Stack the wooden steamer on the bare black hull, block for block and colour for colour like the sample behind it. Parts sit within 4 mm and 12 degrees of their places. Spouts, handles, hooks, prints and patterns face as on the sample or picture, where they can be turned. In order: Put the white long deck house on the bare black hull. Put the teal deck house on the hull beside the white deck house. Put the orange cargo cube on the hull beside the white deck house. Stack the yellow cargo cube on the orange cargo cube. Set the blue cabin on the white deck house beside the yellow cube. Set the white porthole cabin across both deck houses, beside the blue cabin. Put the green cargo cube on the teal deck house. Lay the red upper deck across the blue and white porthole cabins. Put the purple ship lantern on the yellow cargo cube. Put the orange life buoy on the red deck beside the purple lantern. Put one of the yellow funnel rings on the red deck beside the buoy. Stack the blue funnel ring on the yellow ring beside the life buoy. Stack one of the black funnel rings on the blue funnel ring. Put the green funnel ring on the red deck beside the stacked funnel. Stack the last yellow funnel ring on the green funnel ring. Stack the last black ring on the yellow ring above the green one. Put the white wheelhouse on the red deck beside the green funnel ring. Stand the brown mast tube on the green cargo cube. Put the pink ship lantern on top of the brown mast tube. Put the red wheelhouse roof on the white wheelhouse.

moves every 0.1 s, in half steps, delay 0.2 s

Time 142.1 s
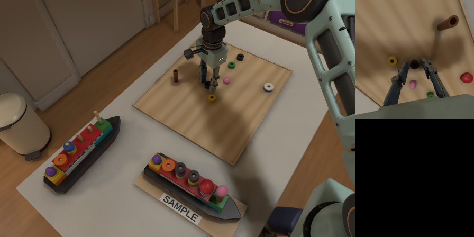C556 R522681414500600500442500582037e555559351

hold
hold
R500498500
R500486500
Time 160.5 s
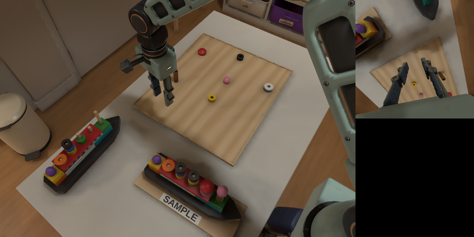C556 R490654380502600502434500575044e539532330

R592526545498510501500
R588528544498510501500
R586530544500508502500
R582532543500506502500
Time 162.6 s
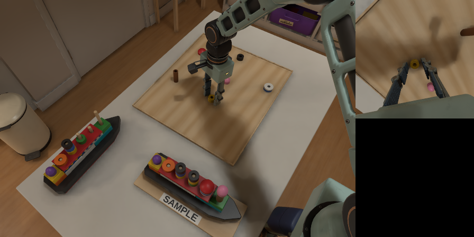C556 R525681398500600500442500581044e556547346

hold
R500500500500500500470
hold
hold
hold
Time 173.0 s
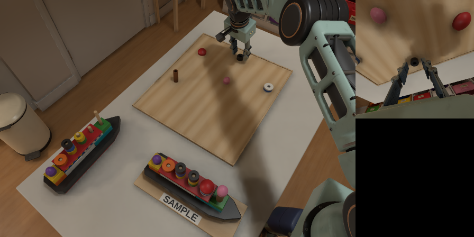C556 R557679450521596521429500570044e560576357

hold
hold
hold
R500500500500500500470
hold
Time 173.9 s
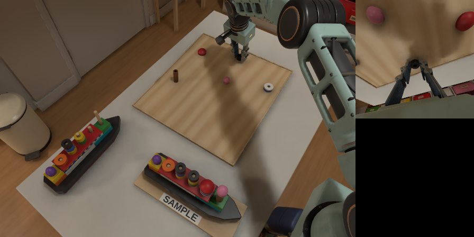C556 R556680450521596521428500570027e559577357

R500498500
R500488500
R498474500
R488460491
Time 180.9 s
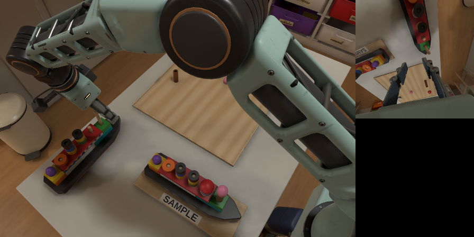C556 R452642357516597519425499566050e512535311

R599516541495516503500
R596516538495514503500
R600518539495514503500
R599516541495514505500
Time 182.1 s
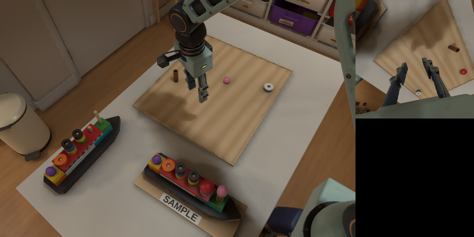C556 R515652382509599506449500586050e548524327

R596516538497514503500
R597516541499514506500
R599516541499514506500
R600518539499514506500
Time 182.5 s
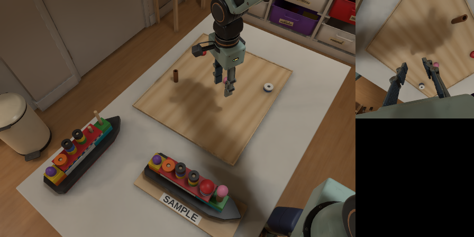C556 R536656391506600502459500591050e560527332

R596516538499514506500
R598518539499512504500
R599518541500510502500
R587526538500508502500
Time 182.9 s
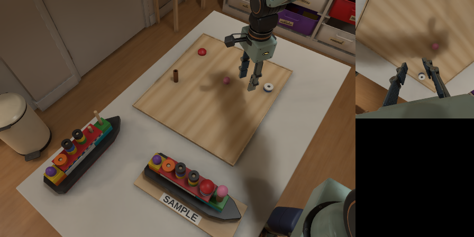C556 R561660402501600500470500595050e573532338

R573536530
R549540520
R524536510
R507524504
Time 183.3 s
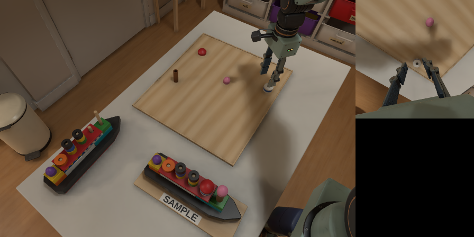C556 R576667408500600499473501596050e582540343

R502510500
hold
hold
hold
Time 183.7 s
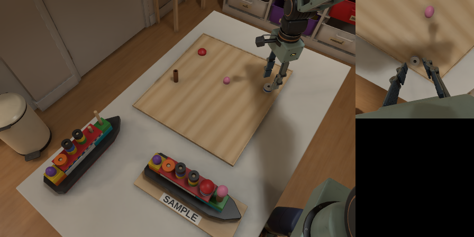C556 R578671409500600500473500596050e583542344

R500510500
R502522500
R502530500
R500532500
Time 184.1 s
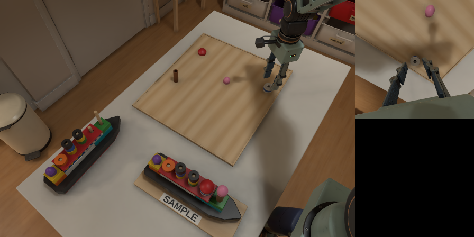C556 R578673409500600500473500596050e583543345

R500530500
R500522500
R500512500
hold
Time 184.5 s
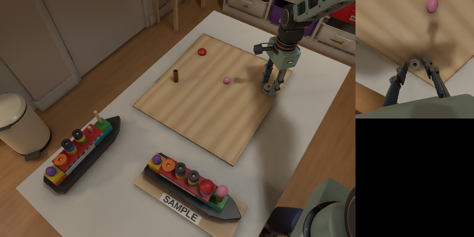C556 R578679409500600500473500596050e583547347

hold
hold
R500498500500500500470
hold
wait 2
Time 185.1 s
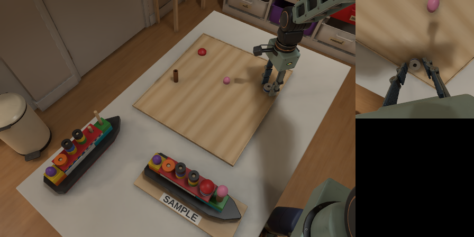C556 R578680409500600500473500596049e583547347

hold
hold
hold
hold
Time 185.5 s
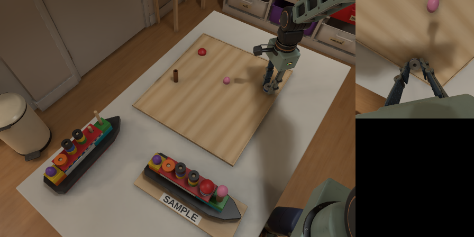C556 R578680409500600500473500596032e583547347

R498494500
R498480500
R490464498
R473454491
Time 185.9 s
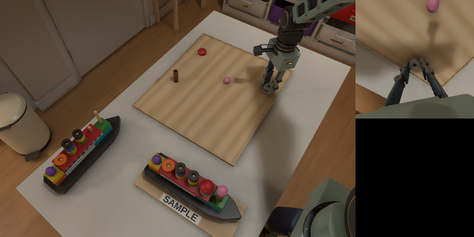C556 R578678409500600500473500596032e583546347

R447454481500496500500
R421462470500494500500
R407472467498492500500
R401476465498488500500
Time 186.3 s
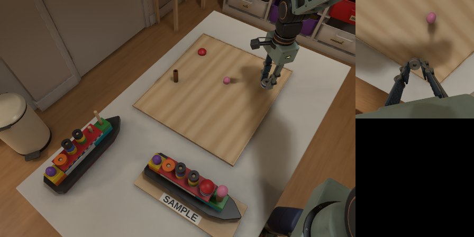C556 R567668405500600501471499596032e577538342

R398478462500486502500
R400478463500484502500
R398476464498484500500
R400478465498486500500
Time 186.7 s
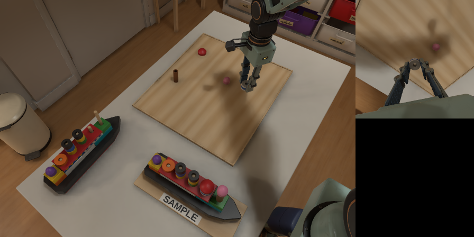C556 R548664398500600501463499593032e566532338

R401478465500486500500
R402478463500484502500
R400478463500484502500
R398478464500484500500
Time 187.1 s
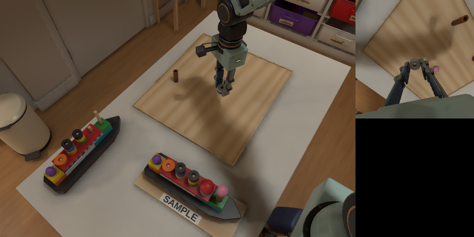C556 R523658389500600500451500587032e556529333

R400478465500486500500
R400478465500486502500
R401478465500486502500
R402478463500486500500
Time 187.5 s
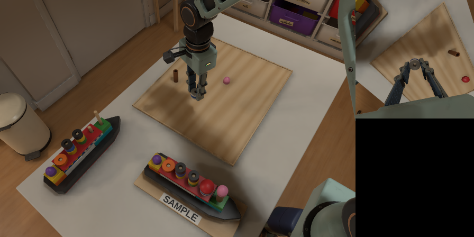C556 R503654381500600500442500582032e546528330

R400478463500484500500
R401478465500484500500
R399478467500486502500
R400478465500486502500
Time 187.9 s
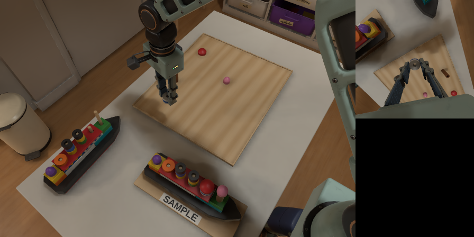C556 R481649373500600500433500574032e535530326

R398478464500484500500
R400478465502484500500
R398482464501486502500
R400486463500486502500
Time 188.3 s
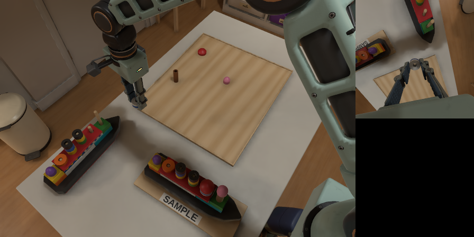C556 R459644365501600500425501566032e524536324

R402496463500488500500
R411506468500492500500
R430520476501494502500
R449536483
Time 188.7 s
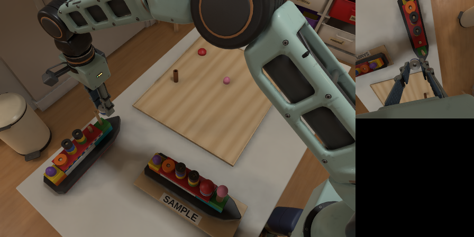C556 R437642357501600500419501559032e510547320

R467542490
R484538496
R494524499
R500510498
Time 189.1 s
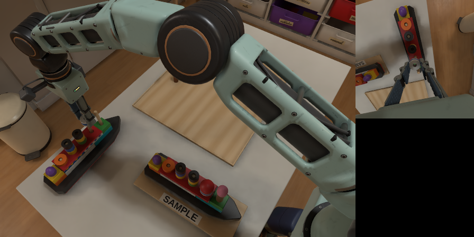C556 R427649353500600500418500557032e504556319

R500502498
hold
hold
R500508502
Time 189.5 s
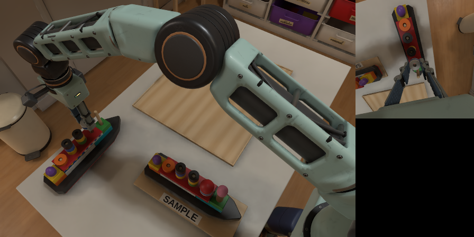C556 R427651353499600500418499557032e504556319

R500514502
R500516500
R500518500
R500524500
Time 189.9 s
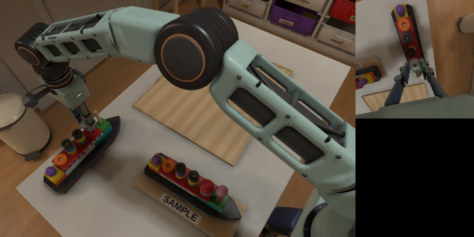C556 R426653354499600500418500557032e503558319

R500530500
R500528500
R500520500
hold
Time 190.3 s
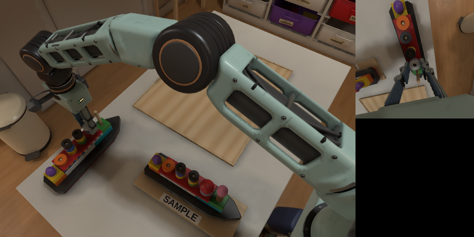C556 R427659353500600500418500557032e503560320

R500502500
hold
hold
R500502500500500498514
hold
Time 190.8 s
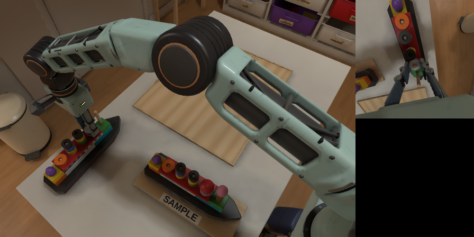C556 R426661353499600500418499557032e502561320

R500500500500500500500
hold
R501492502
R500480500
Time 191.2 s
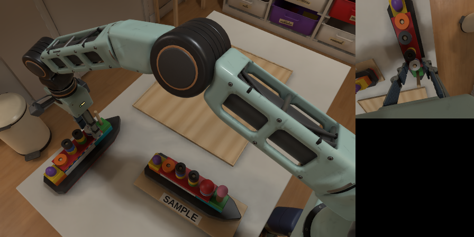C556 R427661353500600500418500557046e502561320

R500458500
R501438502
R510434511
R519444521500502500500
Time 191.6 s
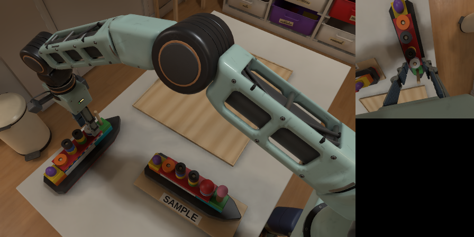C556 R427654354500600500418500557046e504557319

R533462535500502498500
R548474549500504498500
R561488560502506499500
R569500571502506499500
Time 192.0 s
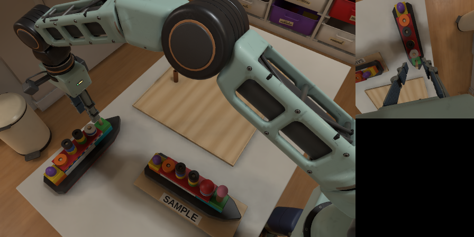C556 R432643360500600501418500558046e509551321

R570510575503506497500
R573518578503506497500
R574518576503506497500
R575518578503506497500
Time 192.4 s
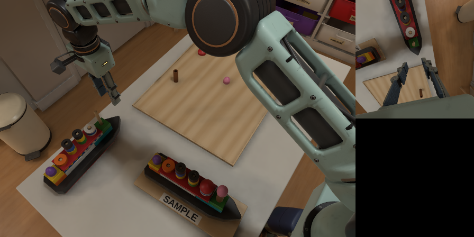C556 R447644375502600503421500562046e517548328

R575520578503506497500
R577522579502506499500
R576520576502506499500
R573518578503506497500
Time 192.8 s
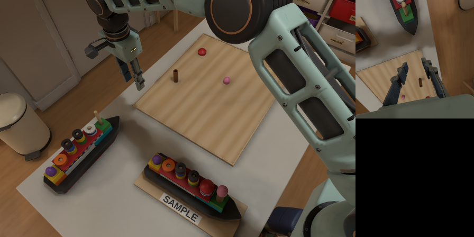C556 R464648392504600505424500565046e524551335

R573520578503506497500
R575522578505506497500
R569528571504506499500
R554538557
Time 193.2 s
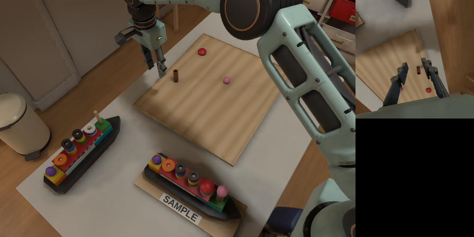C556 R480653410506600506427500569046e530557342

R537544540
R519538521500500498500
R506522508
R502510500
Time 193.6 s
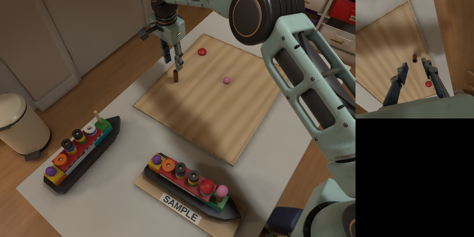C556 R491661421506600507429500570046e533566347

R500502500
hold
hold
R498512500500500500489
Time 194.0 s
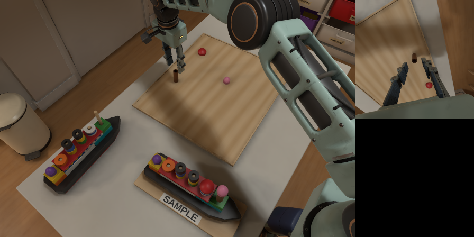C556 R491663421507600507429500570046e533567347

R499526498
R499540498
R499544498
R500538500
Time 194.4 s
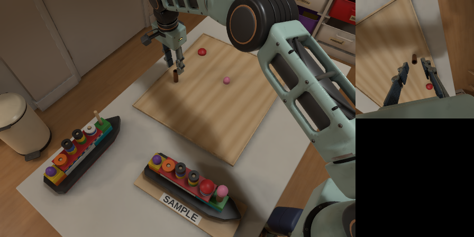C556 R491668421507600507429500570035e532570347

R500526500
R500514500
hold
hold
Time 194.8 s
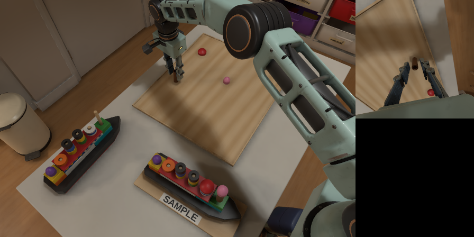C556 R491674421507600507429500570035e532573348

hold
R500500500500500500472
hold
hold
hold
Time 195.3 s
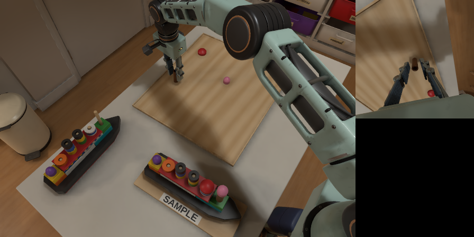C556 R491674421507599507429500570022e532573348

hold
hold
R500494500
R500482500
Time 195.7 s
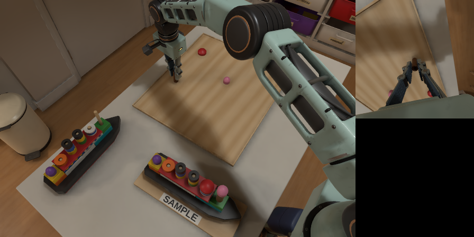C556 R491674421507599507429500570017e532573348

R493464494
R483450484
R467446467500498500500
R450452451500496500500
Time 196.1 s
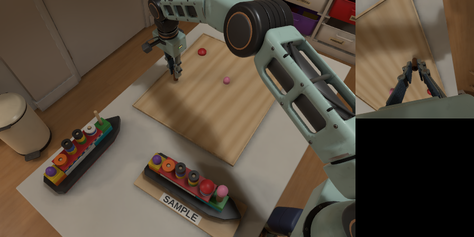C556 R490669420507600507429500570017e532568347

R439458440500494500500
R432460434500494500500
R432462432498494500500
R434464432498494500500
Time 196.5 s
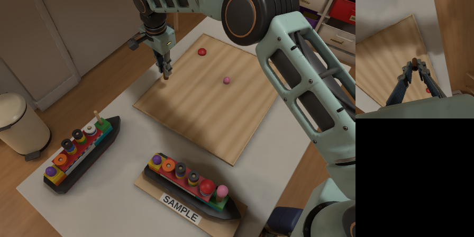C556 R477657407506599508426499567017e527556340

R434464434500494500500
R432464434500494500500
R432464434498492500500
R432464432498492500500
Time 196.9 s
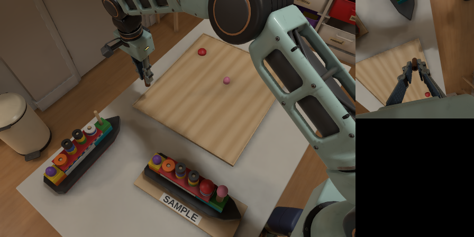C556 R462649392506599508423500564017e520550332

R434464434500494500500
R432462434500494500500
R434464434500494500500
R435468437500494500500
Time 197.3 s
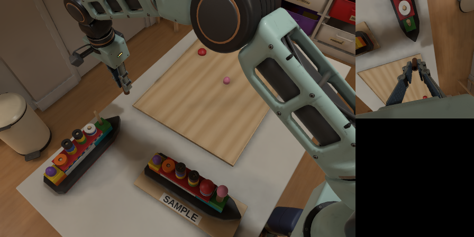C556 R449642378506599508420500560017e513548324

R442472442
R454482454
R469496468
R482512481
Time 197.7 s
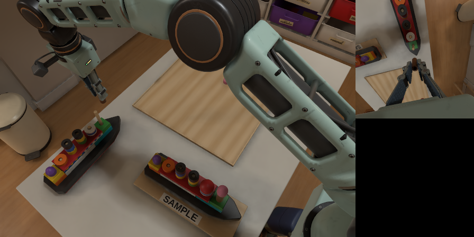C556 R436635365506599509418500557017e507549318

R493516494
R498508500500498502500
hold
hold
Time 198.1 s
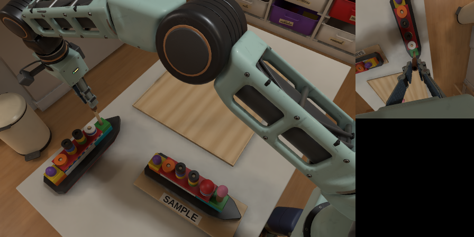C556 R432637361506599508418500557017e505551317

hold
R498506500
R499514498500500498500
R499518498
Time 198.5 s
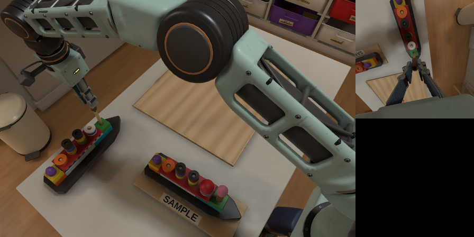C556 R432637361505600508418500557017e505551317

R500518500
R502522500
R500530500
R500544500
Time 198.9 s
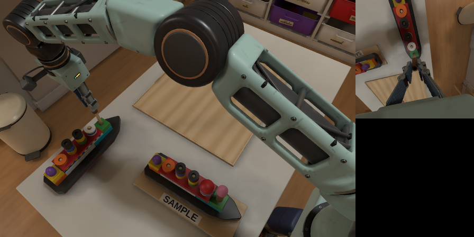C556 R432642361506599508418500557017e504553317

R500552500
R500552500
R500546500
R500532498e499516512
